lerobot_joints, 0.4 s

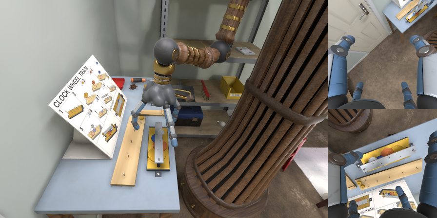R joints 5 5 -32 104 3 -100 21, 554 -21 119, 12 6 -99, 99 12 13, 143, tips 0 -86 179, 146 0 158, 0 77 179, -143 0 160. L joints 101 50 -46 132 84 -115 87, 427 566 582, 49 -16 -86, -27 -96 2, 195, tips 0 110 179, 110 0 179, 0 -110 179, -110 0 179. Torso joints 575. Camera 720 447 575, -31 -73 -61, -94 35 6
{"right_j1.pos": 5.0, "right_j2.pos": 5.2, "right_j3.pos": -31.7, "right_j4.pos": 103.7, "right_j5.pos": 2.9, "right_j6.pos": -100.3, "right_j7.pos": 20.6, "right_grip.pos": 73, "right_thumb_x.pos": 0.0, "right_thumb_y.pos": -85.6, "right_thumb_z.pos": 179.2, "right_index_x.pos": 145.8, "right_index_y.pos": -0.1, "right_index_z.pos": 157.7, "right_middle_x.pos": -0.1, "right_middle_y.pos": 77.4, "right_middle_z.pos": 178.8, "right_ring_x.pos": -143.1, "right_ring_y.pos": 0.0, "right_ring_z.pos": 160.3, "left_j1.pos": 100.7, "left_j2.pos": 50.4, "left_j3.pos": -45.8, "left_j4.pos": 132.2, "left_j5.pos": 83.5, "left_j6.pos": -114.8, "left_j7.pos": 86.5, "left_grip.pos": 100, "left_thumb_x.pos": 0.0, "left_thumb_y.pos": 109.8, "left_thumb_z.pos": 178.8, "left_index_x.pos": 109.9, "left_index_y.pos": 0.0, "left_index_z.pos": 178.8, "left_middle_x.pos": 0.0, "left_middle_y.pos": -109.9, "left_middle_z.pos": 178.8, "left_ring_x.pos": -109.9, "left_ring_y.pos": 0.0, "left_ring_z.pos": 178.8, "t1.pos": 574.9}

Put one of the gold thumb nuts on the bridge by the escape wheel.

{"right_j1.pos": 6.9, "right_j2.pos": 1.8, "right_j3.pos": -29.3, "right_j4.pos": 107.0, "right_j5.pos": 0.9, "right_j6.pos": -97.3, "right_j7.pos": 27.5, "right_grip.pos": 58, "right_thumb_x.pos": 0.0, "right_thumb_y.pos": -72.2, "right_thumb_z.pos": 179.2, "right_index_x.pos": 146.1, "right_index_y.pos": -0.2, "right_index_z.pos": 157.4, "right_middle_x.pos": -0.1, "right_middle_y.pos": 58.0, "right_middle_z.pos": 178.8, "right_ring_x.pos": -146.2, "right_ring_y.pos": 0.0, "right_ring_z.pos": 156.9, "left_j1.pos": 100.7, "left_j2.pos": 50.4, "left_j3.pos": -45.8, "left_j4.pos": 132.2, "left_j5.pos": 83.5, "left_j6.pos": -114.8, "left_j7.pos": 86.5, "left_grip.pos": 100, "left_thumb_x.pos": 0.0, "left_thumb_y.pos": 109.8, "left_thumb_z.pos": 178.8, "left_index_x.pos": 109.9, "left_index_y.pos": 0.0, "left_index_z.pos": 178.8, "left_middle_x.pos": 0.0, "left_middle_y.pos": -109.9, "left_middle_z.pos": 178.8, "left_ring_x.pos": -109.9, "left_ring_y.pos": 0.0, "left_ring_z.pos": 178.8, "t1.pos": 574.9}
